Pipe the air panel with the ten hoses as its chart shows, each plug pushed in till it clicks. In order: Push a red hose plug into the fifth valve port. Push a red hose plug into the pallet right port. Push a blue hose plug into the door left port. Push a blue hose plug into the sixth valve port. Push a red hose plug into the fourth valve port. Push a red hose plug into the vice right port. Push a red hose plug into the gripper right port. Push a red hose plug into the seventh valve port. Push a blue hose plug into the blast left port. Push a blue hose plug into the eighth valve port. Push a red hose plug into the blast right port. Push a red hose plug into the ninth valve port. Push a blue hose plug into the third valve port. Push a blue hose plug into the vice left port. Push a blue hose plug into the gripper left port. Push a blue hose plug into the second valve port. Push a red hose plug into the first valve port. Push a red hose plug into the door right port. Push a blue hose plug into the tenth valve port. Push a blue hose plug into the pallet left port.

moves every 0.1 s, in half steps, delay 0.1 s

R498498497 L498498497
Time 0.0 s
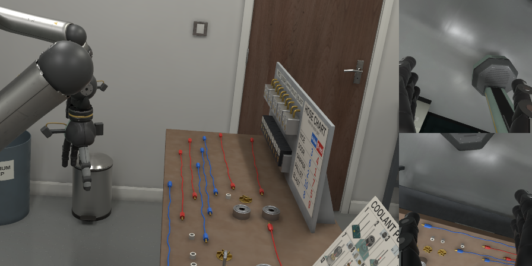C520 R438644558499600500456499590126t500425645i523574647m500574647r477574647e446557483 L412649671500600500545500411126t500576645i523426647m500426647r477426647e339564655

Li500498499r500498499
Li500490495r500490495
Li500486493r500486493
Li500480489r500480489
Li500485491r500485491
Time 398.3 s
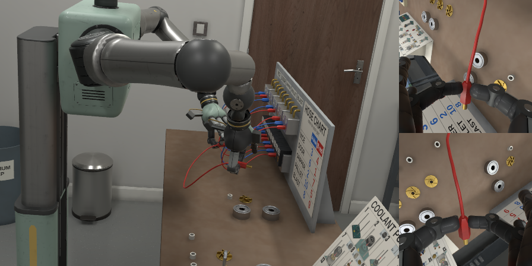C520 R542636572513593534532463587008t500484628i523578645m500510629r477577645e509549479 L534652648530571436471571565007t500515627i523420645m500490630r477422645e465568744

hold
hold
L497498499
hold
Rt500517486m500479489
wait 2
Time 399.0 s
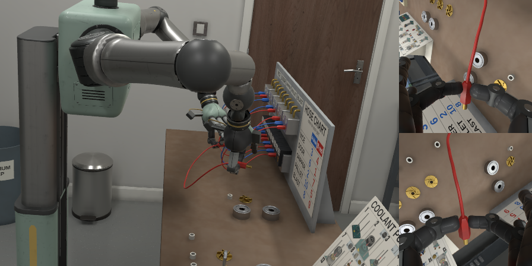C520 R542636572513593534532463587008t500485627i523578645m500510629r477577645e509549479 L534652648530571436471571565007t500515627i523420645m500490630r477422645e465568744

B500501500
B500506500
B500512500
Rt500516488m500477485 B500518500
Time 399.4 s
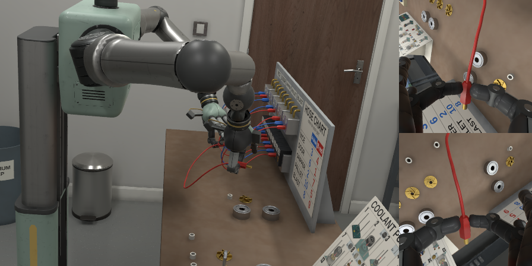C520 R542636573513593535532463587008t500486626i523578645m500511632r477577645e509549481 L534652650530571437471570565007t500515627i523420645m500490630r477422645e465568747

Rt500515489m500475483 Lt500486492m500525481 B500525500
B500531500
B500536500
B500541500
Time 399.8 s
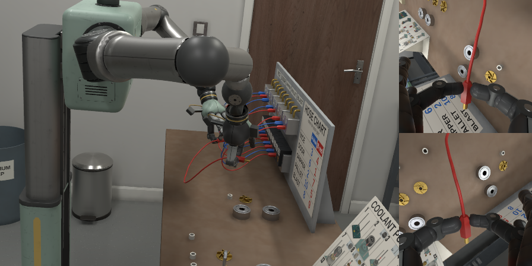C520 R542636587513593535532463587008t500486626i523578645m500511632r477577645e509549494 L533652663530571436471570565007t500515628i523420645m500490630r477422645e464568759

B499547500
B499550500
B500554500
B500559501
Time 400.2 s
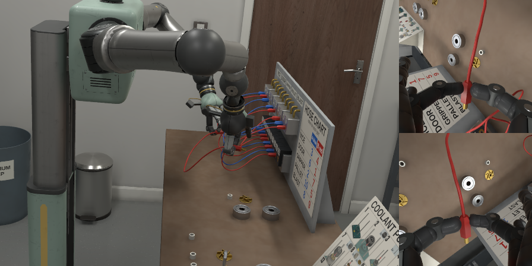C520 R541636609513593535532463587008t500486626i523578645m500511632r477577645e507549516 L532652685530571436471570565007t500515628i523420645m500490630r477422645e463568781

B500562500
Rt500514490m500475482 B500564500
B500565500
B499567501
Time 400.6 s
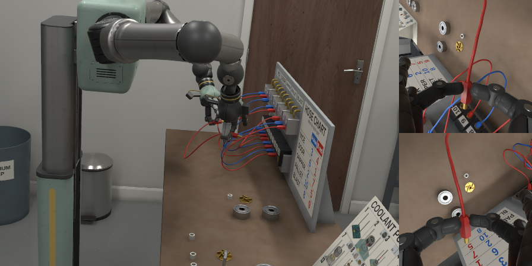C520 R540636637513593534532463587008t500486626i523578645m500511632r477577645e506549545 L531652714530571436471570565007t500515628i523420645m500490630r477422645e462568810

B499567500
B500569500
B500567500
B500566501
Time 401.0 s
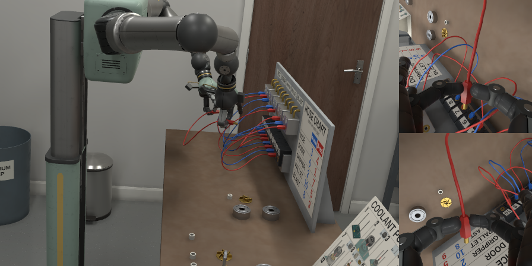C520 R538636667513593534532463587008t500486626i523578645m500511632r477577645e505549575 L530652744530571436471571565007t500515628i523420645m500490630r477422645e460568840

B500564500
Rt500514491m500475481 L498498497 B500562500
B499559500
B499555500
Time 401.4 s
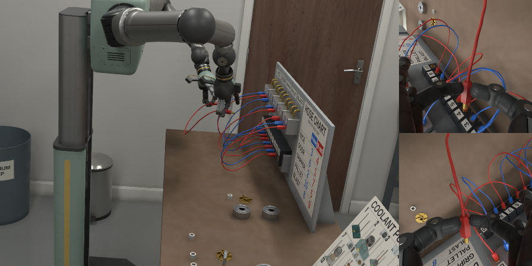C520 R537636695513593534532463587008t500485626i523578645m500511631r477577645e504549602 L529652772530571436471571565007t500515628i523420645m500490630r477422645e459568867

B500553500
B500548500
B500543500
B500538500
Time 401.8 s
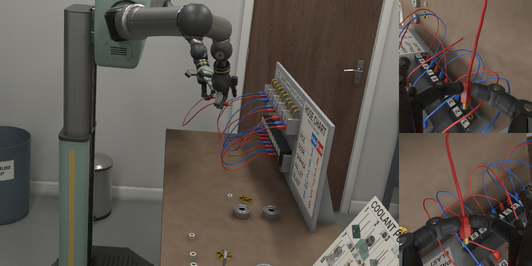C520 R536636717513593534532464587008t500485627i523578645m500511631r477577645e503549623 L528652793530571436471571565007t500515628i523420645m500490630r477422645e458568889

B500533500
B500527500
B500520501
B500514500
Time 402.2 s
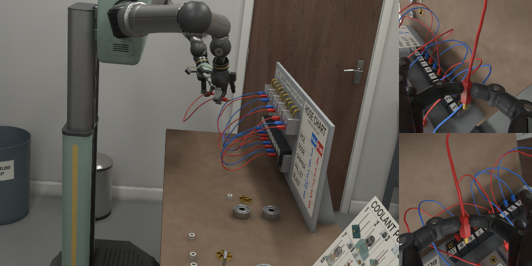C520 R536636729513593534532463588008t500485627i523578645m500511631r477577645e502549636 L527652806530571436471571564007t500515628i523420645m500490630r477422645e458568901

Rt500514491m500475480 B500508500
hold
hold
hold
